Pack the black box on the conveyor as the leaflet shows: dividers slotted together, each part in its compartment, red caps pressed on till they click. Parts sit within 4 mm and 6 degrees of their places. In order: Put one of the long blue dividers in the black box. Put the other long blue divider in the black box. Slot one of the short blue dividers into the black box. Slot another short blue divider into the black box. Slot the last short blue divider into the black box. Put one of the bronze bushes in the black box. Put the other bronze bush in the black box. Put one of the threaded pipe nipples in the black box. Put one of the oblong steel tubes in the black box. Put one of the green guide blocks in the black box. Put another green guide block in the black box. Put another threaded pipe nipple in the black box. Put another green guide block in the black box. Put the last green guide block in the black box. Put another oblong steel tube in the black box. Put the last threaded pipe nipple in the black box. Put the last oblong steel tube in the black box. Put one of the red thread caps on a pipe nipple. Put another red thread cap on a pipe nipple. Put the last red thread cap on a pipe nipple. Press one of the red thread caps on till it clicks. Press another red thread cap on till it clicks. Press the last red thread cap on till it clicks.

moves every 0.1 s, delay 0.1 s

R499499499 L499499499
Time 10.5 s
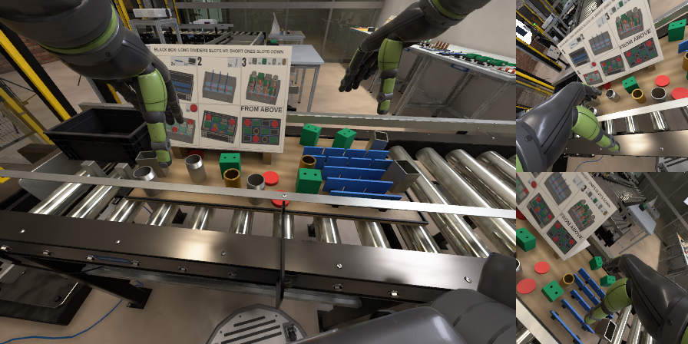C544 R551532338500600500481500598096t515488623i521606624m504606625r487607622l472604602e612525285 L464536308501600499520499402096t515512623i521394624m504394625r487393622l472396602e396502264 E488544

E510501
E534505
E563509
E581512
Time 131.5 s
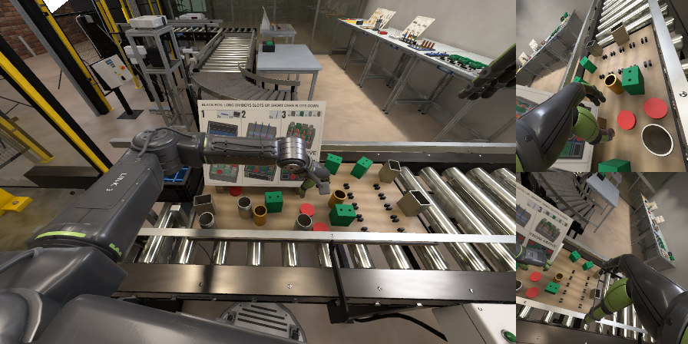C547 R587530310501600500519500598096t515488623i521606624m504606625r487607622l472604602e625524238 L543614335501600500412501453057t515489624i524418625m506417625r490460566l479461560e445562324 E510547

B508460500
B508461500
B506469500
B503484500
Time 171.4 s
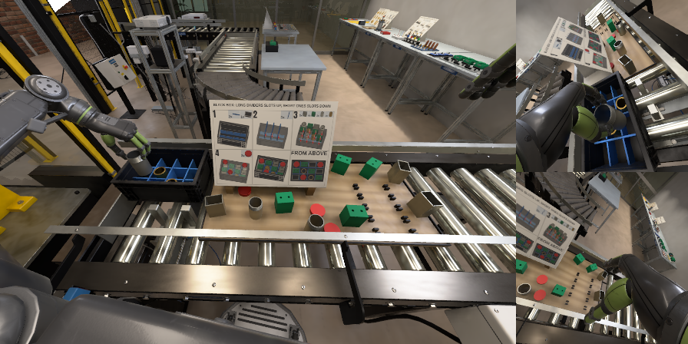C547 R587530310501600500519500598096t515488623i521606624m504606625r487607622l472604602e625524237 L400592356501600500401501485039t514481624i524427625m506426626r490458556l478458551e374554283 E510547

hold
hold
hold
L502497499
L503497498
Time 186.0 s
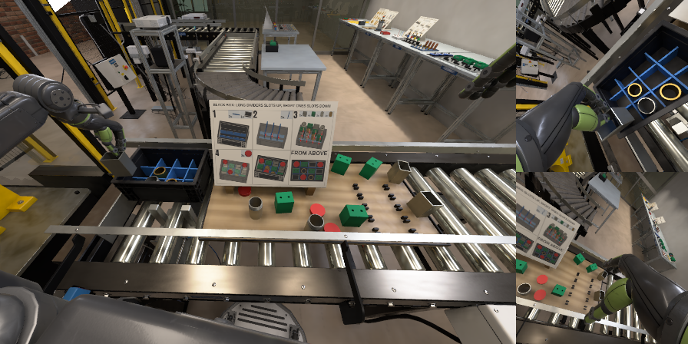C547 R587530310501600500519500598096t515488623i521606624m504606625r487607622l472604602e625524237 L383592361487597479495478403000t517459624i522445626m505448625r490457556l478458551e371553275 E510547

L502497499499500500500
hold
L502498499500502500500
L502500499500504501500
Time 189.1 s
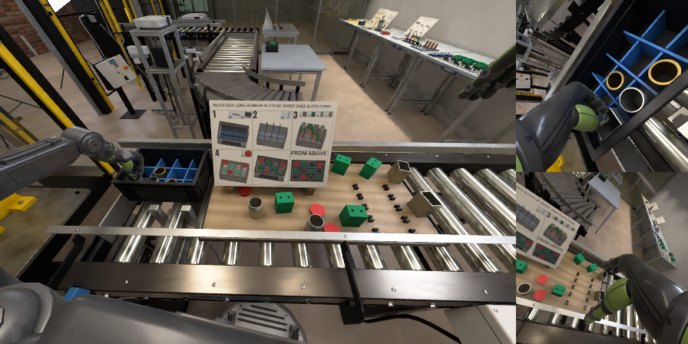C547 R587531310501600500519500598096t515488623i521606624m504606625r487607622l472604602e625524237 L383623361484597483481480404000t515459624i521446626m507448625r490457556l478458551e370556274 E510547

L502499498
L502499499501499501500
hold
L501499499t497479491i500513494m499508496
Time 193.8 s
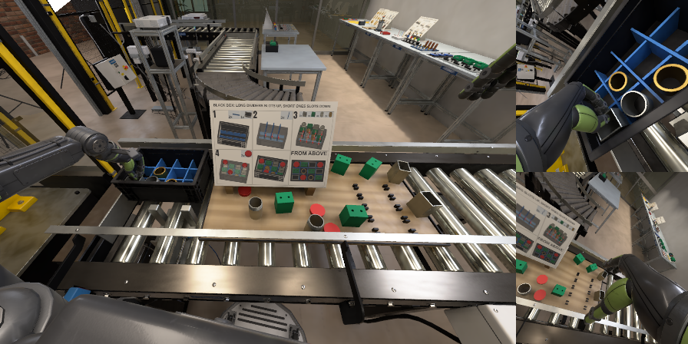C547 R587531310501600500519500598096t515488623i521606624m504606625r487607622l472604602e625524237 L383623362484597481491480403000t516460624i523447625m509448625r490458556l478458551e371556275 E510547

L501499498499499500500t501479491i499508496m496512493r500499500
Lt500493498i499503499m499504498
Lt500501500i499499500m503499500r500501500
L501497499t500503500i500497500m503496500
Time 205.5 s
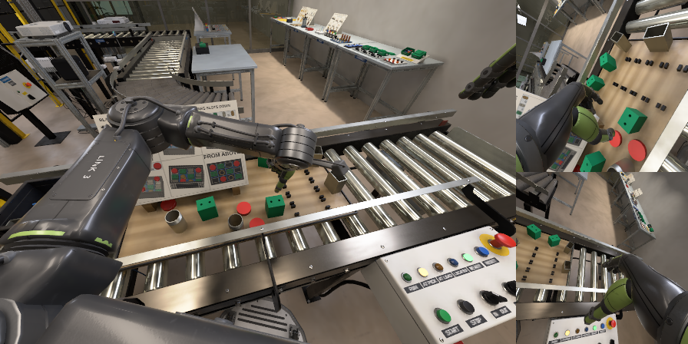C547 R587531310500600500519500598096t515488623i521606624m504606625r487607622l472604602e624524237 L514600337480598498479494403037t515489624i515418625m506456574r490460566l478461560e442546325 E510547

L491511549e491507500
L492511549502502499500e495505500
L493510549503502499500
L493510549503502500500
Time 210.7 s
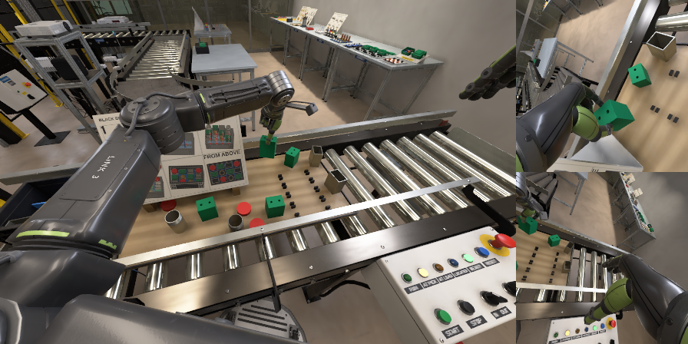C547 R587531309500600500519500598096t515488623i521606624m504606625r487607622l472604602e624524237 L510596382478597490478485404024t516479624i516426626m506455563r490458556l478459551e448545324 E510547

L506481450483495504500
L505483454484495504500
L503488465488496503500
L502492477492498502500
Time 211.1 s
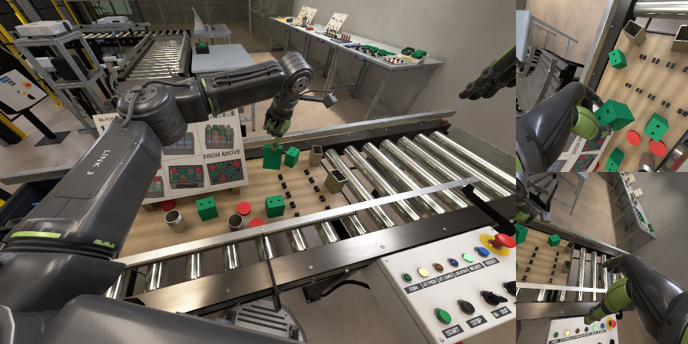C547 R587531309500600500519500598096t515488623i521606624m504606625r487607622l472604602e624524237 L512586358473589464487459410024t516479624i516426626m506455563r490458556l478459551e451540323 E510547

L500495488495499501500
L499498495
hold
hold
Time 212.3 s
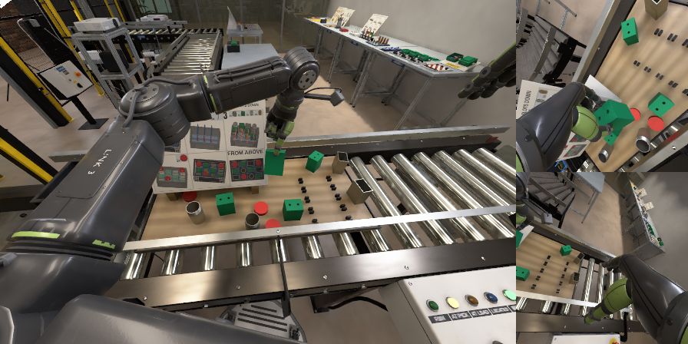C547 R587531310500600500519500598096t515488623i521606624m504606625r487607622l472604602e623523237 L513585351472586457489452413024t516479624i516426626m506455563r490458556l478459551e452540323 E510547

R501499497 B500501528
hold
hold
hold
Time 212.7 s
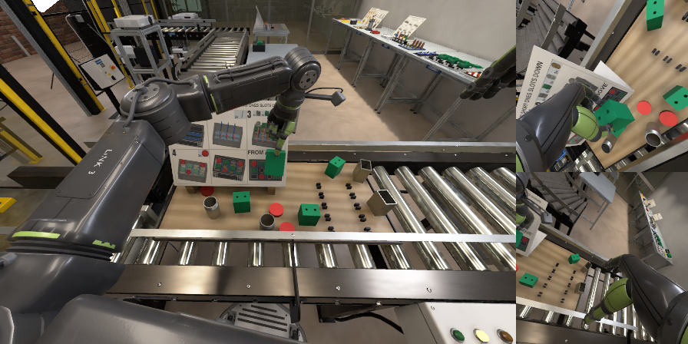C547 R588531309501600500519500598096t515488623i521606624m504606625r487607622l472604602e624524236 L513584351472586457489452413024t516479624i516426626m506455563r490458556l478459551e453540323 E510547

hold
hold
hold
hold
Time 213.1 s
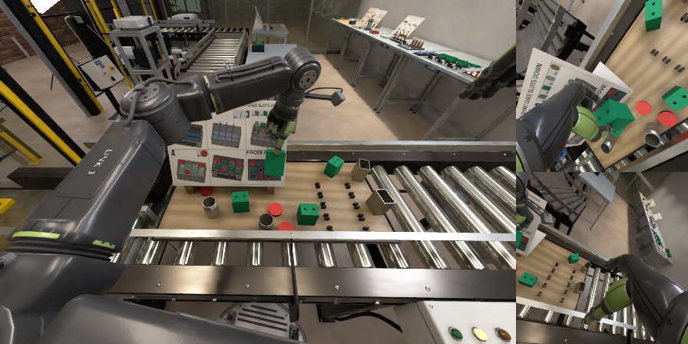C547 R587531310500600500519500598096t515488623i521606624m504606625r487607622l472604602e624524237 L513584351472586457489452413024t516479624i516426626m506455563r490458556l478459551e452540323 E510547

hold
L491498498
L481499497
L466499496500499500500e467496500
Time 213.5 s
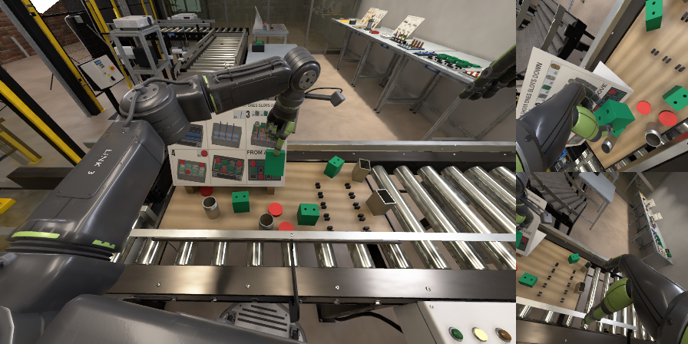C547 R587531309500600500519500598096t515488623i521606624m504606625r487607622l472604602e624524237 L512584351472586457489452413024t516479624i516426626m506455563r490458556l478459551e451540323 E510547

L453499494499498500500e457492498
L446498493e451494495
L444498493499498500500e450500492
L445498493e451503489
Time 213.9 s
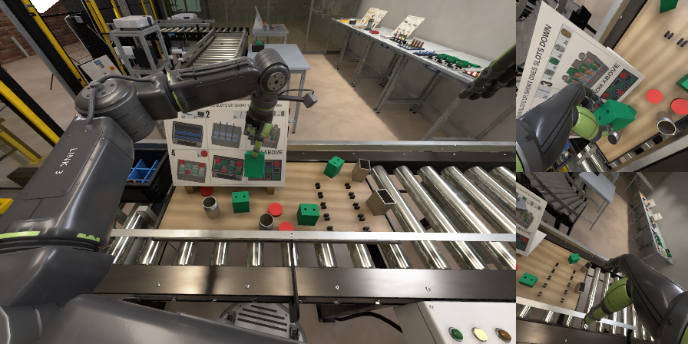C547 R587531309500600500519500598096t515488623i521606624m504606625r487607622l472604602e624524237 L494585349473586456491452413024t516479624i516426626m506455563r490458556l478459551e433538322 E510547

L445498493499499500500e452503486
L444498493499498500500e454503483
L444499493e456504480
L443499493499499500500
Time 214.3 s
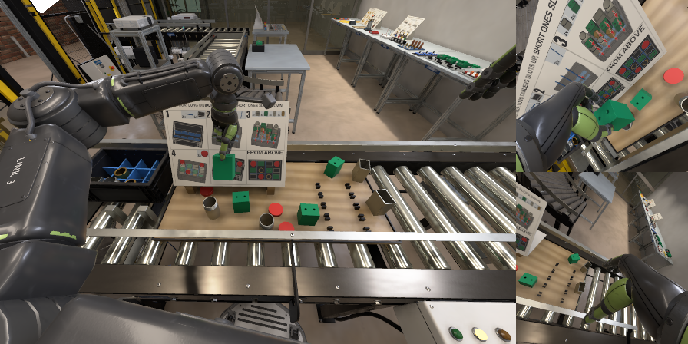C547 R588531310500600500519500598096t515488623i521606624m504606625r487607622l472604602e624524237 L471584347474586455493452413024t516479624i516426626m506455563r490458556l478459551e412539317 E510547

L444498493499499500500
L445499493499498501500
L445499493499498501500
L445498493t503479495i502522494r500499499l500499499
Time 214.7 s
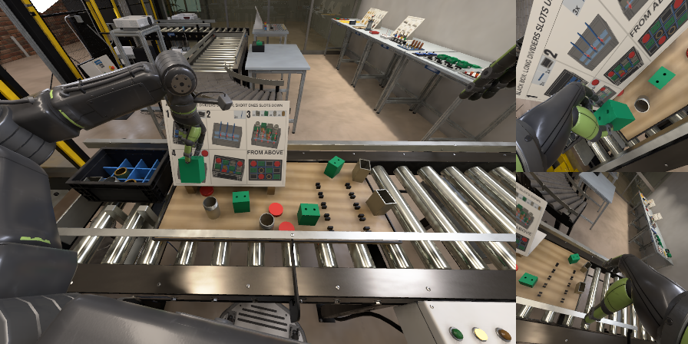C547 R588531310500600500519500598096t515488623i521606624m504606625r487607622l472604602e624524237 L450584345475585454494451413024t516479624i516426626m506455563r490458556l478459551e394542306 E510547

L445498493499499500500
L445499493499498500500
L445499493499498501500
L446499493
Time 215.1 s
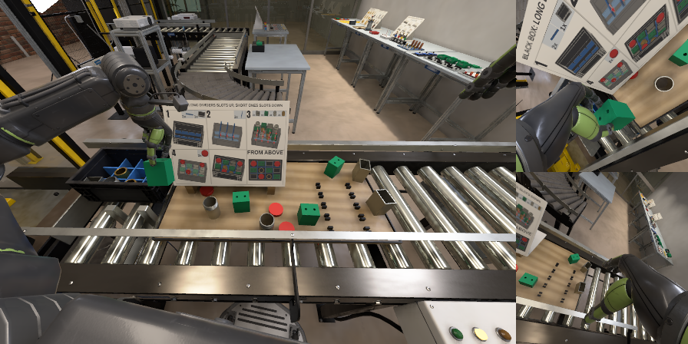C547 R588531310500600500519500598096t515488623i521606624m504606625r487607622l472604602e624524237 L424585343476585453497451413024t518480624i515427625m506455563r490457555l478458551e380546293 E510547

L445499493499498500500t500478494r500499500
L446499493
L445498493500499501500
L447499496501499501500
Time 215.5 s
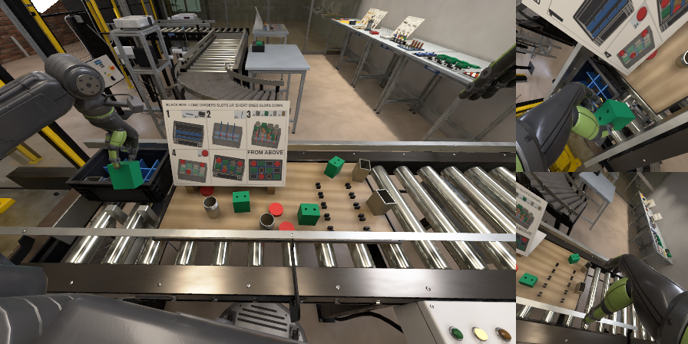C547 R588531310500600500519500598096t515488623i521606624m504606625r487607622l472604602e625524237 L400585340477584451499450414024t518480624i515427625m506455563r490457555l478458551e373549280 E510547

L448500502503499501500t499479495
L453502513507500500500
L457504522510501500500
L459506528513501500500
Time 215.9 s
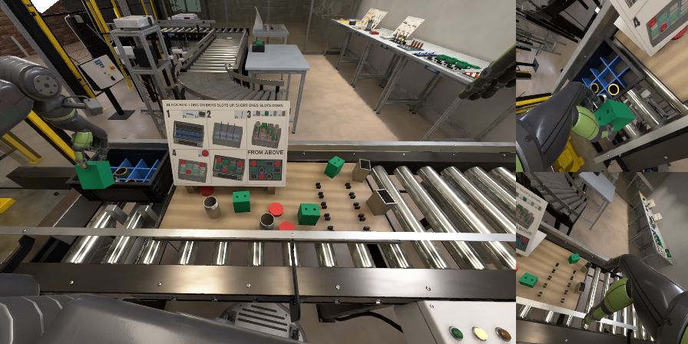C547 R588531310501600500519500598096t515488623i521606624m504606625r487607622l472604602e625524238 L378586343478587455500454411024t516480624i515427625m506455563r490457555l478458551e370550273 E510547

L460507532515501500500
L461507534515502500500
L461506534515502500500
L463506532515502500500
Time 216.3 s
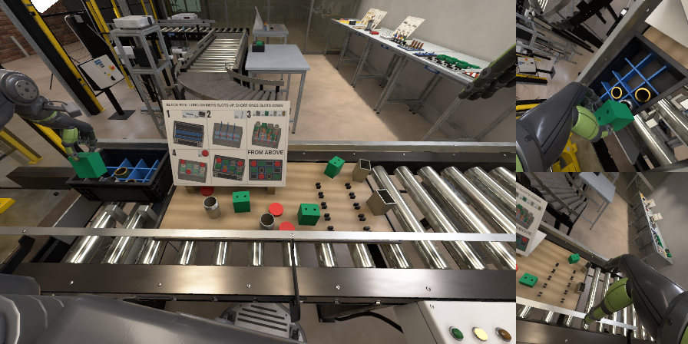C547 R588531310501600500519500598096t515488623i521606624m504606625r487607622l472604602e625524237 L360589357479594473498472404024t516480624i515427625m506455563r490457555l478458551e370551274 E510547

Re500500500 L467505530514502500500e505498512
L475503523511501500500
L484500515508500500500
L494500507
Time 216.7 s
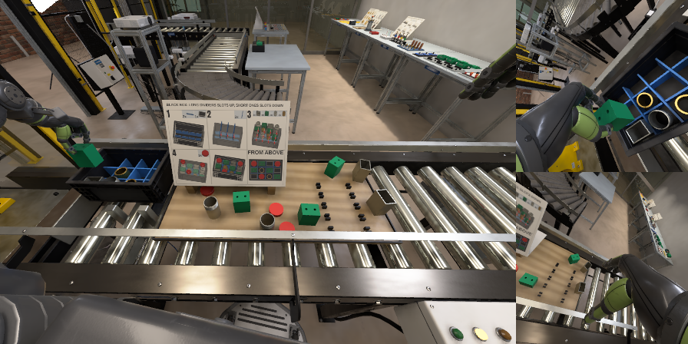C547 R588531310501600500519500598096t515488623i521606624m504606625r487607622l472604602e625524237 L346593370480597491496490401024t516480624i515427625m506455563r490457555l478458551e373551279 E510547

hold
hold
L502497499501500501500
hold
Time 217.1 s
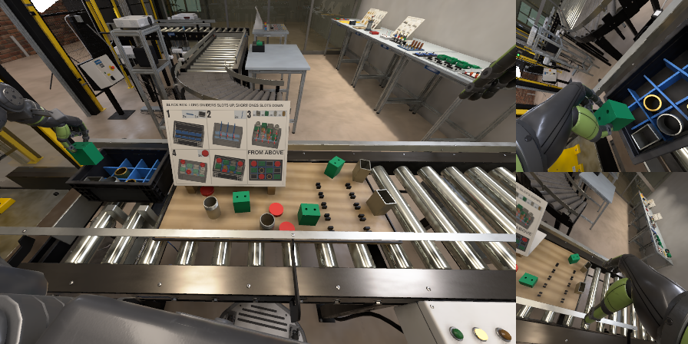C547 R588531310501600500519500598096t515488623i521606624m504606625r487607622l472604602e625524237 L344594372480598494496493400024t516480624i515427625m506455563r490457555l478458551e373551280 E510547

hold
hold
hold
L502497499
L503497499
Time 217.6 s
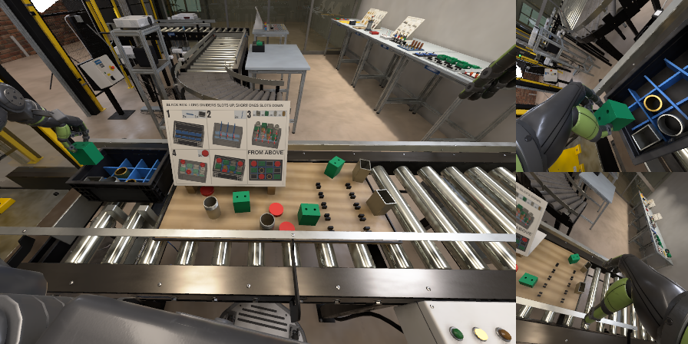C547 R588531310501600500519500598096t515488623i521606624m504606625r487607622l472604602e625524237 L344593373479598494496493400024t516480624i515427625m506455563r490457555l478458551e373551280 E510547

hold
hold
hold
L503500498501501500500
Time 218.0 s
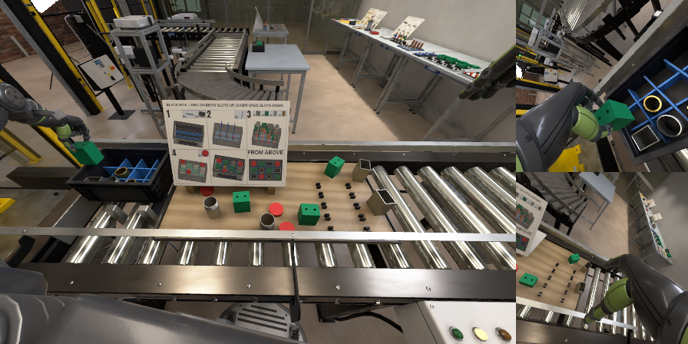C547 R588531310501600500519500598096t515488623i521606624m504606625r487607622l472604602e625524237 L345593373479598494496493400024t516480624i515427625m506455563r490457555l478458551e373551280 E510547

L504504497501502500500
L504513496501502500500
L504522496501502500500
L502526498
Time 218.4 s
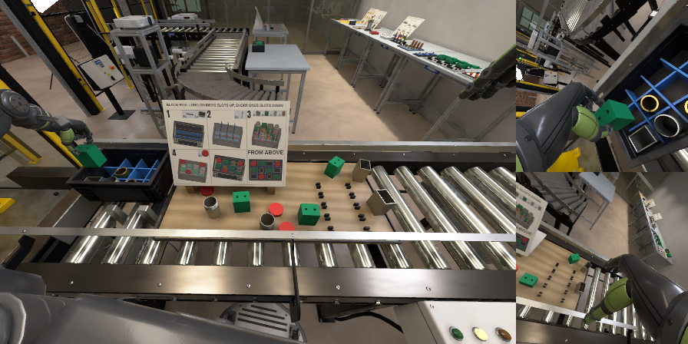C547 R588531310501600500519500598096t515488623i521606624m504606625r487607622l472604602e625524237 L346598372479598496494495400024t516480624i515427625m506455563r490457555l478458551e372552278 E510547

L499525499
L499518499
L500510498t499478495i503522494
hold
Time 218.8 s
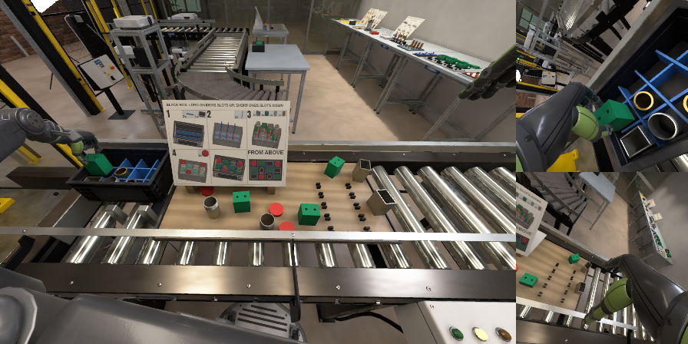C547 R588531310501600500519500598096t515488623i521606624m504606625r487607622l472604602e625524237 L345608372479598496493495400024t516480624i515427625m506455563r490457555l478458551e372554278 E510547

hold
hold
L501498499
Lt503478494
L501499500500499500500
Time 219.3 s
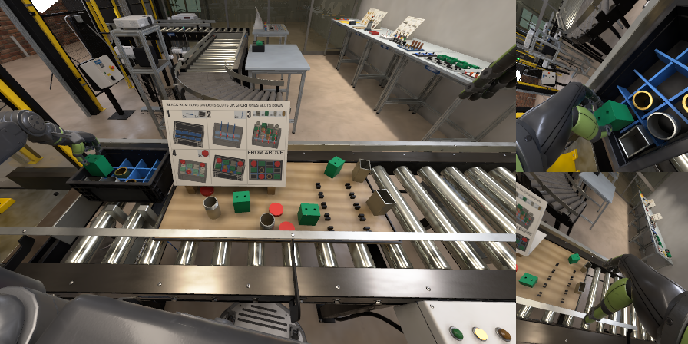C547 R588531310501600500519500598096t515488623i521606624m504606625r487607622l472604602e625524237 L345608372479598497493495400024t513480624i515427625m506455563r490457555l478458551e372554278 E510547

L501500500500498500500
L501503499500497500500
L501508499501497500500
L501516499
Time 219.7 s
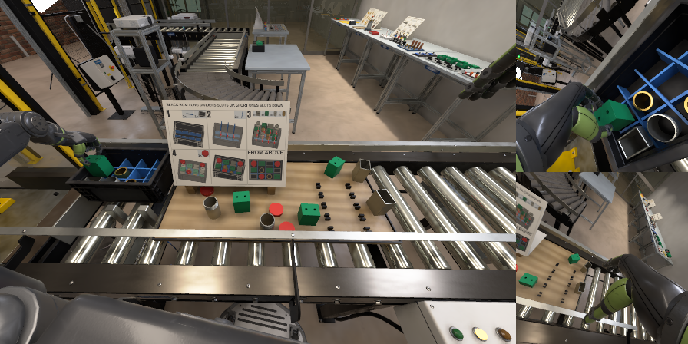C547 R588531310501600500519500598096t515488623i521606624m504606625r487607622l472604602e625524237 L345609372479598496496495400024t515480624i515427625m506455563r490457555l478458551e372555278 E510547

L501522499500499500500
L501523499
L502521499
L502513499
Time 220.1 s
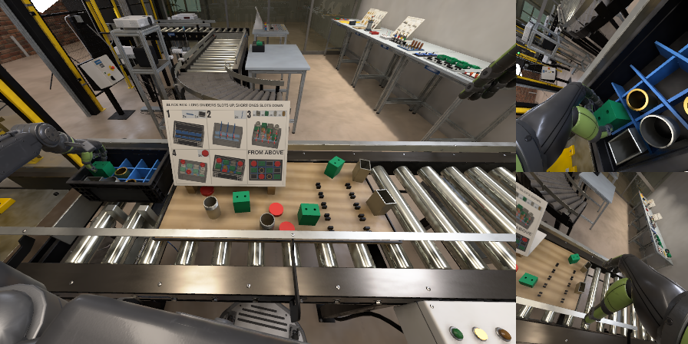C547 R588531310501600500519500598096t515488623i521606624m504606625r487607622l472604602e625524237 L345619372480598496498495400024t515480624i515427625m506455563r490457555l478458551e373557279 E510547

L501505498
L501500498
hold
hold
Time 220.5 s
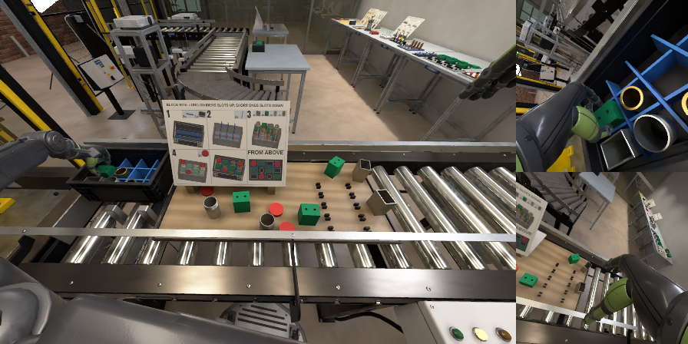C547 R588531310501600500519500598096t515488623i521606624m504606625r487607622l472604602e625524237 L345623372480598496498495400024t515480624i515427625m506455563r490457555l478458551e373558280 E510547

hold
L500498499
L500499499501500500500
hold
L501499498501501501500
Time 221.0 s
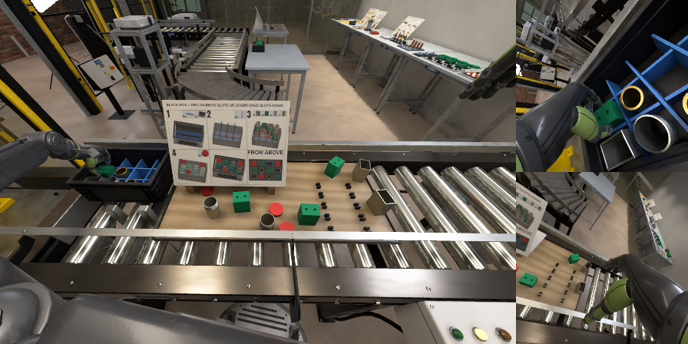C547 R588531310501600500519500598096t515488623i521606624m504606625r487607622l472604602e625524237 L345624372480598496498496400024t515480624i515427625m506455563r490457555l478458551e373558280 E510547

L501499498
L501499498501500500500t502483497i502517496
L501499499t501494499i501506499
Lt500501500i500499500
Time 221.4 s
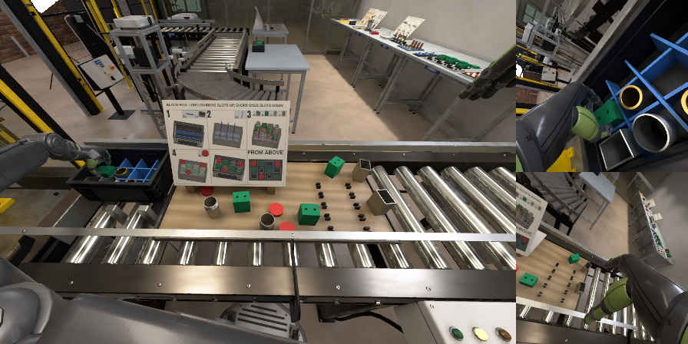C547 R588531310501600500519500598096t515488623i521606624m504606625r487607622l472604602e625524237 L345624372479598498497497400024t515480624i515427625m506455563r490457555l478458551e373558279 E510547

Lt499503500i500497500
Li500497500
hold
Li500499500
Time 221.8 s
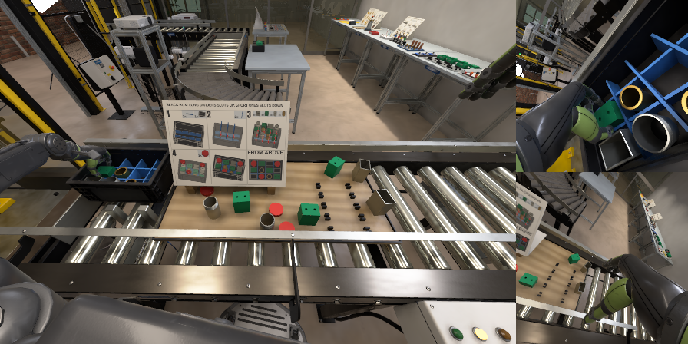C547 R588531310501600500519500598096t515488623i521606624m504606625r487607622l472604602e625524237 L345624372479598498497497400029t515484624i515424625m506455563r490457555l478458551e372558279 E510547

hold
hold
L501491499
L501481498t500506500i500494500m500501502r500501502l500501501
L503469498500501500500t500512500i500488500m500501506r500502504l500501503
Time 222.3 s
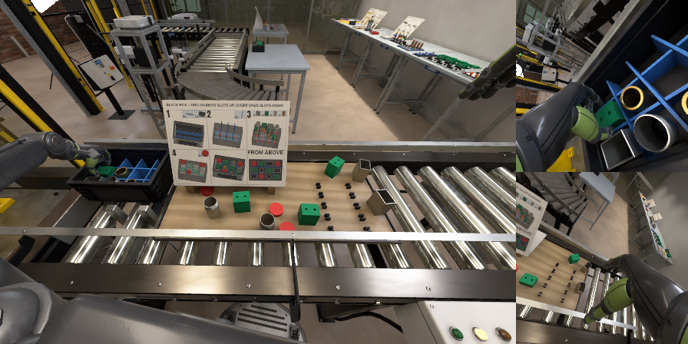C547 R588531310501600500519500598096t515488623i521606624m504606625r487607622l472604602e625524237 L345622372479598498497497400030t514484624i515423625m506455563r490457556l478458551e372558279 E510547

L508462496499502500500m500502507r500503505l501502506
L518465492496505499500i500493500m500501507r500502506l501501504
L530474488493508498500m500500505r500501504
L540484484492511498500t501501500m500499504l501502503
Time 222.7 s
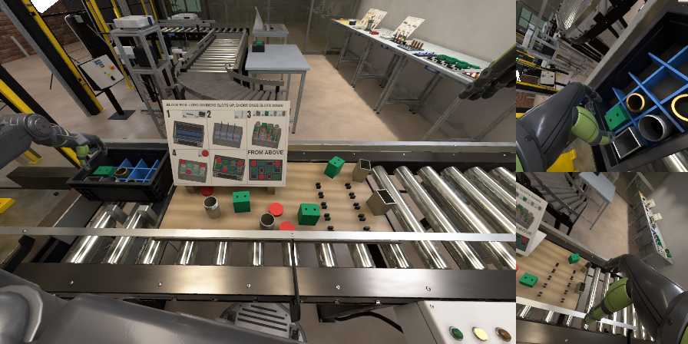C547 R588531310501600500519500598096t515488623i521606624m504606625r487607622l472604602e625524237 L351608370480598495492494401046t514495624i515411625m506457571r490460562l478460556e371555276 E510547

L546491481490513498500r500500502
L549493479490514497500r500500502
L551493479489514497500r500500502l500500502
L550493479489514498500r500500502
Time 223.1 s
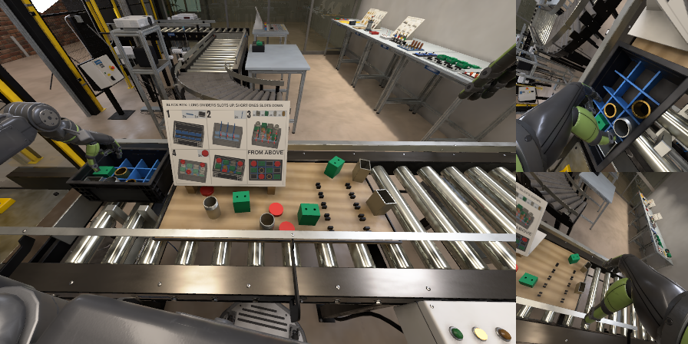C547 R588531310501600500519500598096t515488623i521606624m504606625r487607622l472604602e625524237 L367605363480597487475482405047t515496624i515411625m506456574r490460564l479462558e369554272 E510547

L551493480489514499500
Re500500500 L552493480489514500500e503496508
L552493480489514500500e504496512
L552493480489514500500e506497514
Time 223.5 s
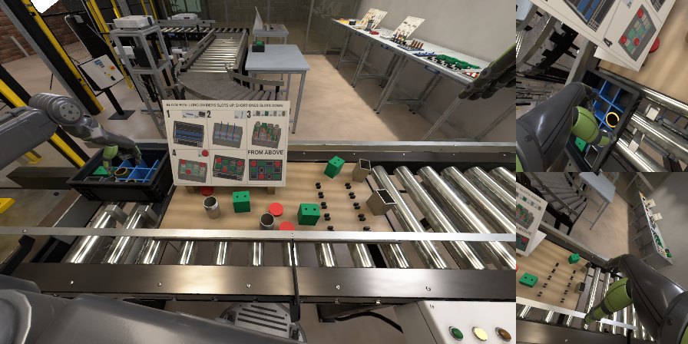C547 R588531310501600500519500598096t515488623i521606624m504606625r487607622l472604602e625524237 L391601352476594475454467417047t515496624i515411625m506456574r490460566l479461560e370553273 E510547

L551495479489514501500e507498517
L551496481491514500500e508497517
L552498483493514498500
L552502487496514494500
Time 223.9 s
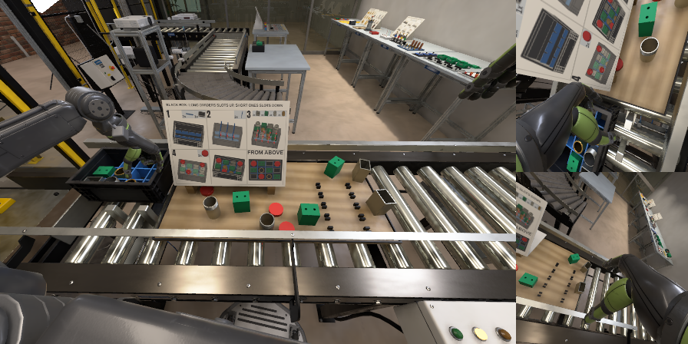C547 R588531310501600500519500598096t515488623i521606624m504606625r487607622l472604602e624524237 L411600344469590469439456434047t515496624i515411625m506456574r490460566l479461560e372551279 E510547

L552506491500514491500
L551509494502514489500
L551510495503513489500
L551511495503513488500
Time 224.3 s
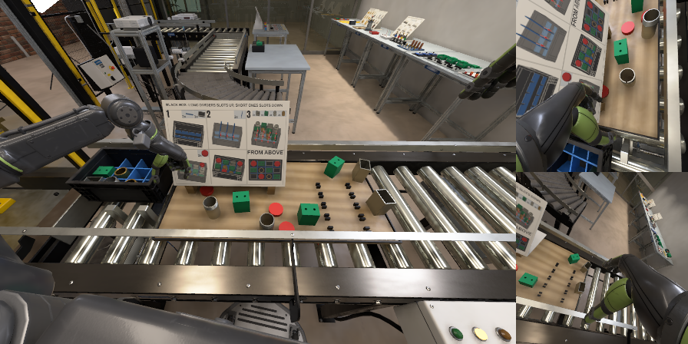C547 R588531310500600500519500598096t515488623i521606624m504606625r487607622l472604602e624524237 L434603341474593474422464449047t515496624i515411625m506456574r490460566l479461560e376552286 E510547

L550511495502514488500e511504518
L550511496501514488500e514504520
L550510497500513488500
L551511496500514488500
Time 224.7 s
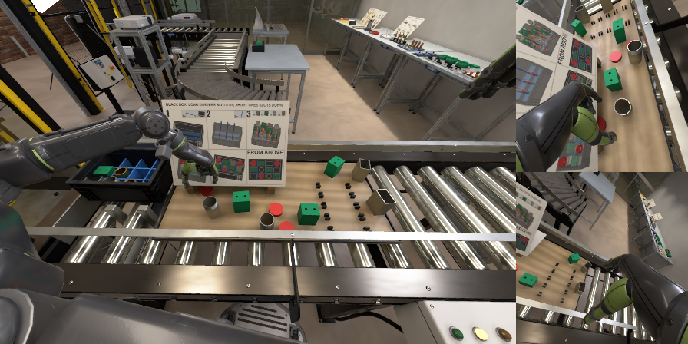C547 R588530310500600500519500598096t515488623i521606624m504606625r487607622l472604602e624524237 L456608339486597480408480466047t515496624i515411625m506456574r490460566l479461560e381554294 E510547

L550511496500514488500
L547512496499513489500
L541512497499511490500
L529511497500508492500e516509513
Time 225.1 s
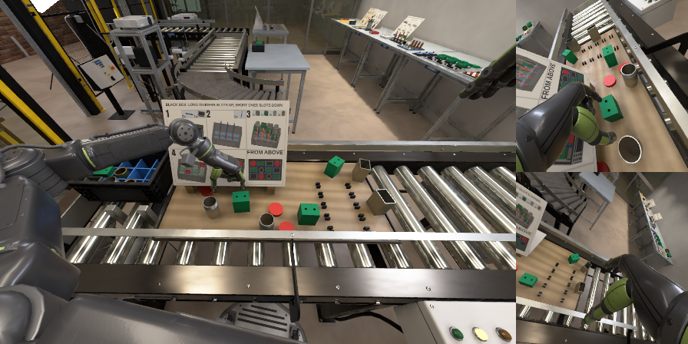C547 R588530310500600500519500598096t515488623i521606624m504606625r487607622l472604602e624524237 L477613337498598480401495485047t515496624i515411625m506456574r490460566l479461560e390560304 E510547

L516509498500504495500e509504507
L506504499e504502503
Le502503501
hold
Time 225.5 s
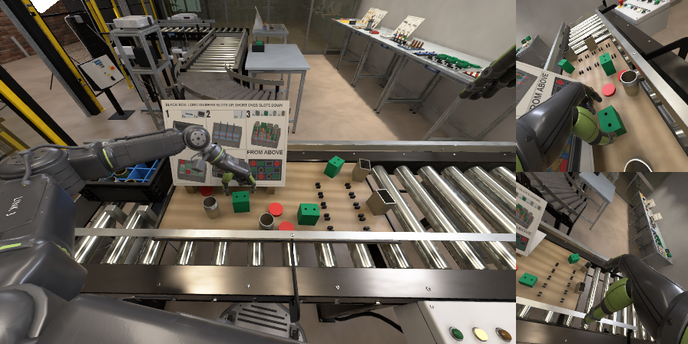C547 R588531310500600500519500598096t515488623i521606624m504606625r487607622l472604602e624524237 L484616337503598480400501491047t515496624i515411625m506456574r490460566l479461560e395563307 E510547

hold
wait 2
R499499499 L498499499
hold
hold
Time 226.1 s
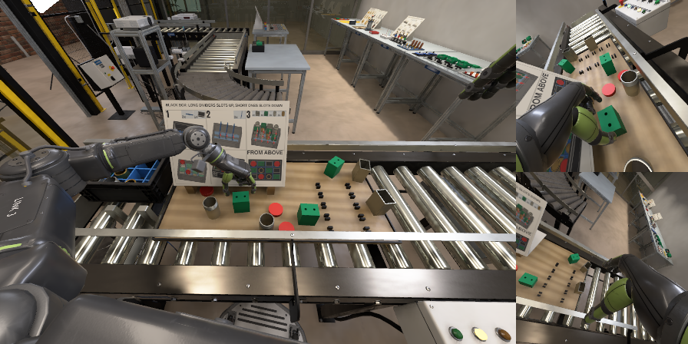C547 R588531310500600500519500598096t515488623i521606624m504606625r487607622l472604602e624524237 L483617337503598480400501491047t515496624i515411625m506456574r490460566l479461560e395563307 E510547

L499499499
hold
hold
L499504500500501500500
L499509501499502500500
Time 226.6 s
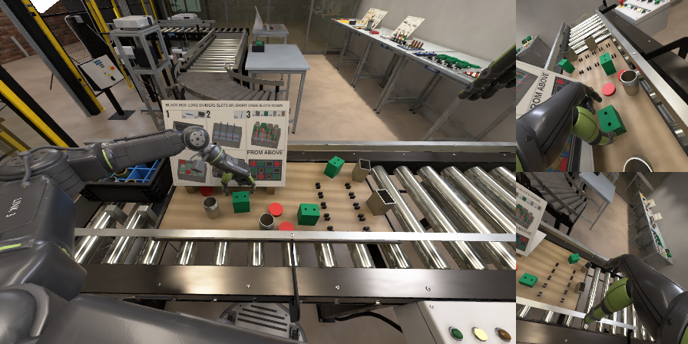C547 R588531310500600500519500598096t515488623i521606624m504606625r487607622l472604602e624524237 L483617337503598480400501491047t515496624i515411625m506456574r490460566l479461560e395563307 E510547

L499513502
L499515502
L499512500
L500507499
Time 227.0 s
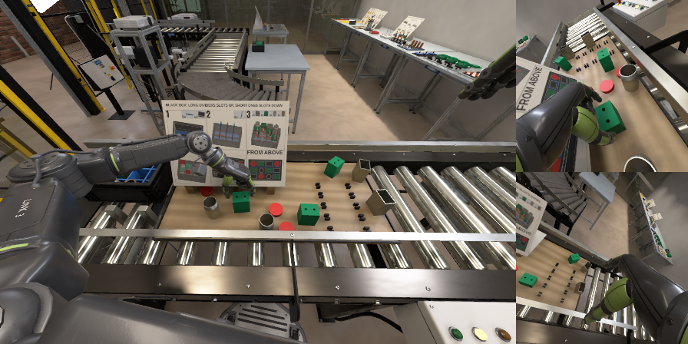C547 R588531310500600500519500598096t515488623i521606624m504606625r487607622l472604602e624524237 L483623338502598478400501492047t515496624i515411625m506456574r490460566l479461560e396566308 E510547

hold
hold
Lt500495500i500505500
hold
Lt500495500
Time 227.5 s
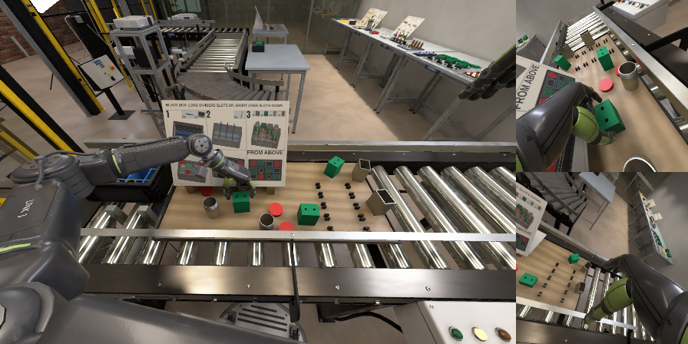C547 R588531310500600500519500598096t515488623i521606624m504606625r487607622l472604602e624524237 L483624338503598479400501492044t515494624i515413625m506456574r490460566l479461560e396567308 E510547

L499499499t500496500i501505500
Lt500496500
Lt500496500i500505500
Lt500501500i500499500
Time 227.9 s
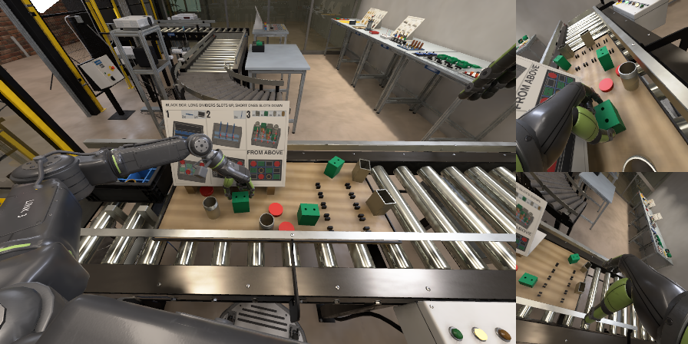C547 R588531310500600500519500598096t515488623i521606624m504606625r487607622l472604602e624524237 L483624338503598479400501492038t515490624i515418625m506456574r490460566l479461560e396567308 E510547

Lt500493500i500508500m500500499r500500499l500499499
Lt501485499i501516498m500500497r500500497l501500498
Lt501478497i502522496l501500497
Lm500500497r500500497l501500497
Lt501476496i502522496m500500497r500500497
Lm500500497r500500497l501500497
Lt501477496m500500497r500500497l500500498
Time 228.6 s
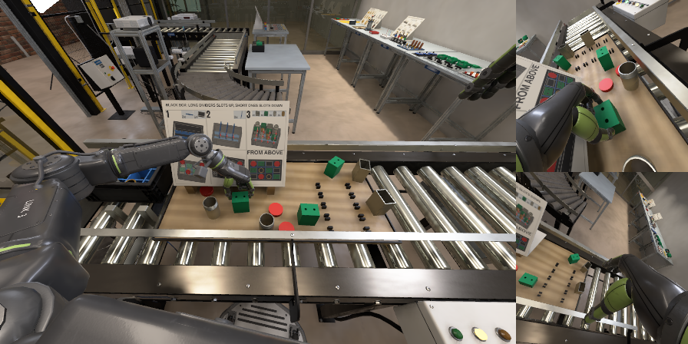C547 R588531310500600500519500598096t515488623i521606624m504606625r487607622l472604602e624524237 L483624338503598479400501492034t515488624i515421625m506456570r490460562l479461556e396567308 E510547

Lm500500497r500500497l500500498
Lm500500497r500499497l500500498
L500497499
L500493499m500500497l500499498
